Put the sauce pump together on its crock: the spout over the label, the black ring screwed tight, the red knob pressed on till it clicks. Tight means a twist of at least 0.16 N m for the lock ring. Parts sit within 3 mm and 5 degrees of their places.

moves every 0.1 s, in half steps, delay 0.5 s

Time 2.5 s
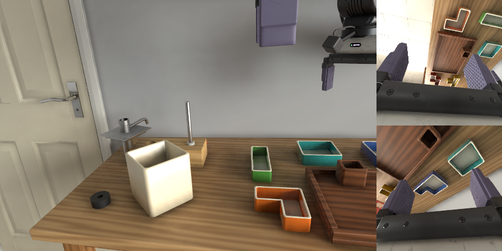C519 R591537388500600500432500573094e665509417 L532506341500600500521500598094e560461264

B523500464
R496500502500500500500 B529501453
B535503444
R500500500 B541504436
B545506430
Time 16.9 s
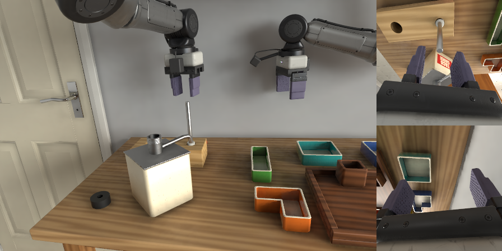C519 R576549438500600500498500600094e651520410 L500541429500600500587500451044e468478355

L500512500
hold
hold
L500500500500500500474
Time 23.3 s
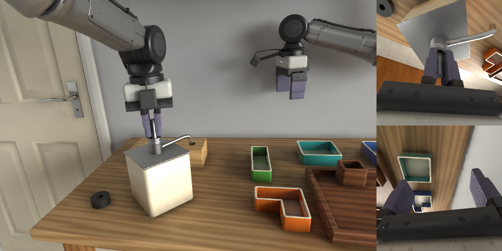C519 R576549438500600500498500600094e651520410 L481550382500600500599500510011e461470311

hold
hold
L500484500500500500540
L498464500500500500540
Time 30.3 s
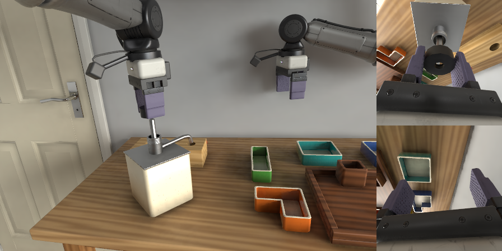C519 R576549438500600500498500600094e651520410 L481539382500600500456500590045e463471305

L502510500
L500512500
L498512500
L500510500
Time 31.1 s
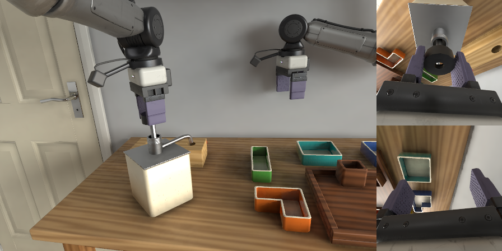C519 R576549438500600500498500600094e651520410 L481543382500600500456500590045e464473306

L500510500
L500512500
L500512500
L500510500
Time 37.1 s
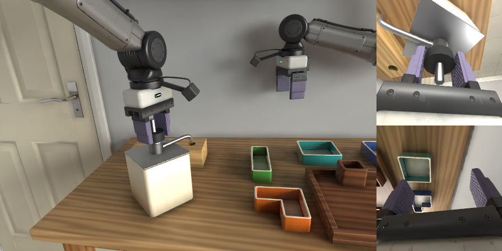C519 R576549438500600500498500600094e651520410 L481553382500600500425500433045e455459321

L500502500500560500514
L500502500500532500508
L500502500500510500500
hold
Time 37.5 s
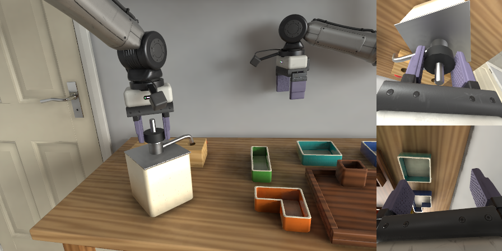C519 R576549438500600500498500600094e651520410 L481553382500600500400500505045e454456325

hold
hold
L500498500500496500500
L500498500500474500500
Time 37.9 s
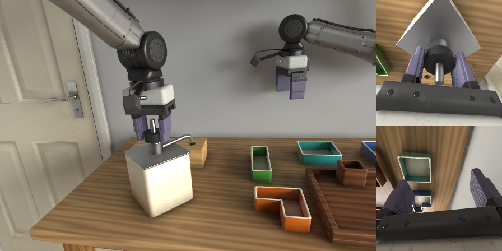C519 R576549438500600500498500600094e651520410 L481553382500600500405500533045e453454326

L500498500500448500500
L502500500500424500500
L500500500500406500500
L500500498500400500500
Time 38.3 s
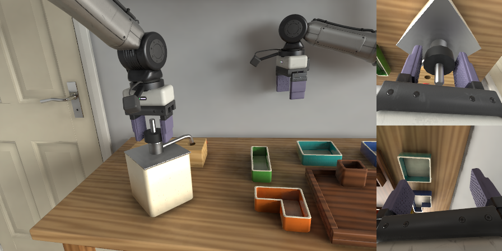C519 R576549438500600500498500600094e651520410 L481553382500600500405500531053e453455326

L500500498500398500500
L500500500500398500500e505512490
L500500500500398500500
L500500502500398500500
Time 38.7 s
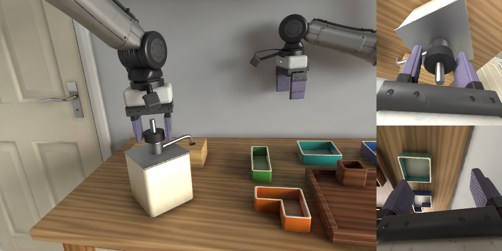C519 R576549438500600500498500600094e651520410 L482553382500600500402500479053e454457323

L500502500500398500500
L500500500500398500500
L500500500500398500500
L500500500500398500500
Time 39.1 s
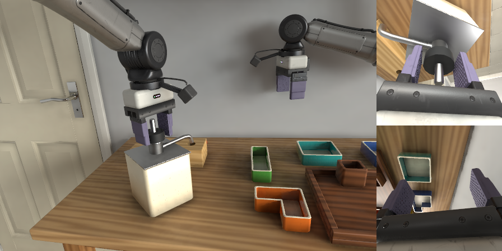C519 R576549438500600500498500600094e651520410 L481553382500600500436500423053e455459321

L500500500500398500500e506510492
L500500500500398500500
L500500500500398500500
L500500500500398500500
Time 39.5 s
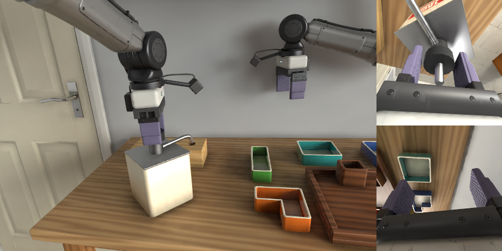C519 R576549438500600500498500600094e651521410 L481553382500600500508500400053e457463318

L500500500500398500500
L500500500500398500500
L500500500500398500500e506510494
L500500500500398500500
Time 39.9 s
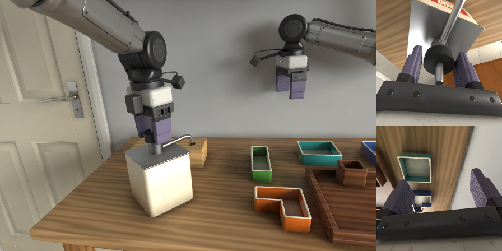C519 R576549438500600500498500600094e651520410 L481553382500600500581500441053e459466315

L500500500500398500500
L502502500500398500500
L500500500500402500500
L500500500500422500500
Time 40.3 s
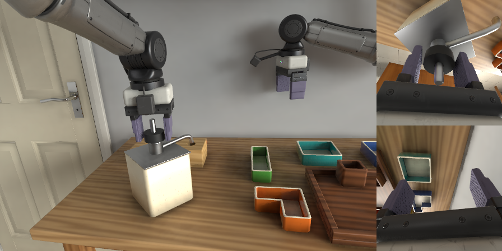C519 R576549438500600500498500600094e651520410 L481553382500600500599500513053e461469312

L500500500500448500500
L500500500500474500500
hold
hold
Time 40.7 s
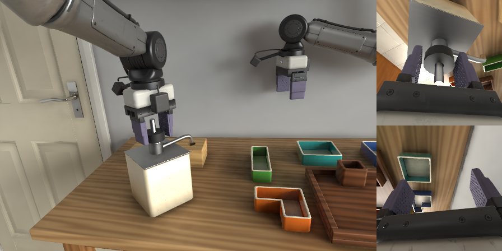C519 R576549438500600500498500600094e651520410 L481553382500600500563500577053e463473310

L500500502500502500480
hold
L500500500
hold
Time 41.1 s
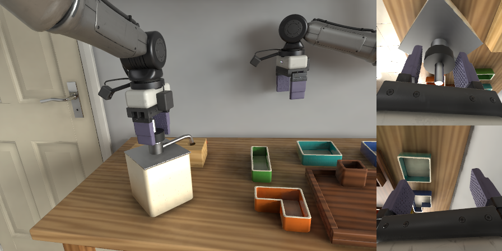C519 R576549438500600500498500600094e651520410 L481553382500600500542500591053e464474309

hold
hold
hold
hold
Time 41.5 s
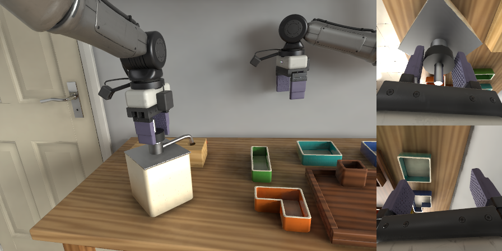C519 R576549438500600500498500600094e651520410 L481553382500600500543500590046e464474310

L500500500500524500500
L500502500500552500500e492488508
L500502500500578500500
L500502500500594500500
L500502500500600500500
L500502500500600500500
L500502500500602500500
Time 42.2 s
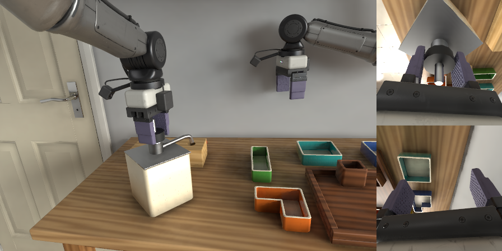C519 R576549438500600500498500600094e651520410 L481553382500600500554500584045e463473310

L500502500500602500500e489484513
L500502500500602500500
L500502500500600500500
L502502500500600500500
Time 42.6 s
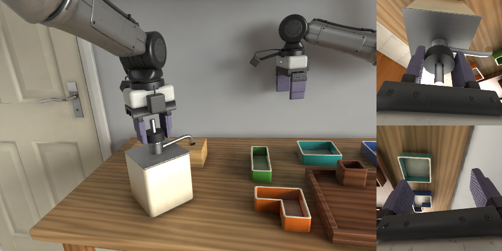C519 R576549438500600500498500600094e651520410 L481553382500600500595500530045e461470312

L502502500500602500500
L502502500500602500500
L502502500500602500500e491484516
L502502500500602500500
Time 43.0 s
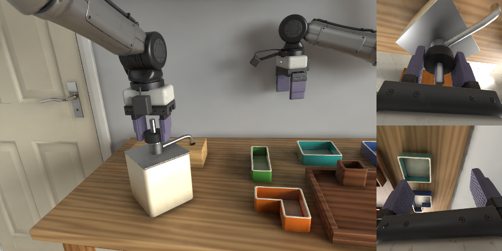C519 R576549438500600500498500600094e651520410 L481553382500600500594500465045e459467314

L502502500500602500500
L502502498500602500500
L502502498500602500500
L500502500500602500500
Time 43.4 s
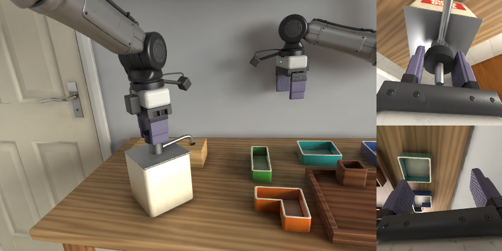C519 R576549438500600500498500600094e651520410 L481553382500600500536500407045e457464317

L500502500500602500500e493484522
L500502500500602500500
L500502500500602500500
L500502500500600500500
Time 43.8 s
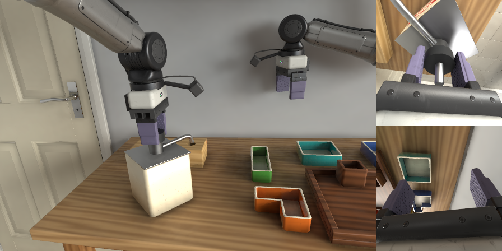C519 R576549438500600500498500600094e651520410 L481553382500600500470500405045e456462319

L500502500500598500500
L500502500500580500500
L500502500500558502514
L500502500500532502508
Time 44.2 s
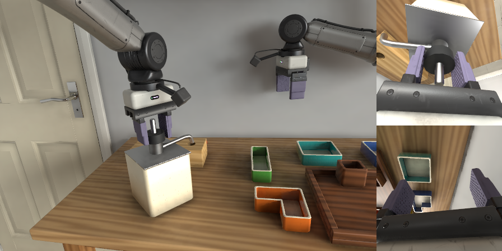C519 R576549438500600500498500600094e651520410 L481554382500600500408500461045e454457323

L500502500500510500500
hold
L498500500500496500500
L498498500500474500500
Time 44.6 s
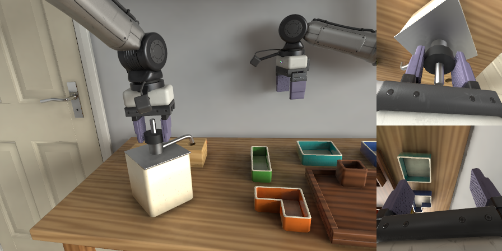C519 R576549438500600500498500600094e651520410 L482554382500600500403500524045e453455326

L500498500500448500500
L500498500500424500500
L500500500500406502500
L500500500500398502500e505512488
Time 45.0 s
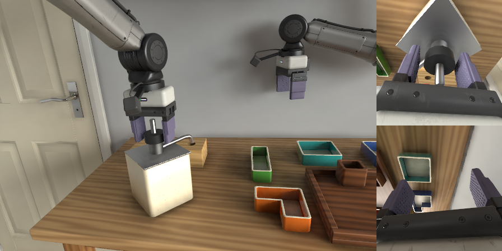C519 R576549438500600500498500600094e651520410 L482554382500600500405500532055e453455326

L500500500500398500500
L500500500500398500500
L500500498500398500500
L500500500500398500500
